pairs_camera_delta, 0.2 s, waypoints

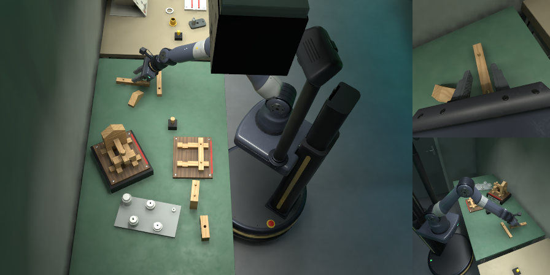R -331 -287 1957, -75 29 59, 7 -86 51, 39. Base. Camera 1620, 8 -51 -86

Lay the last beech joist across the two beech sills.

position x=-15 y=+16 z=+28 | base forward=+0 left=+0 turn_left=+0.0
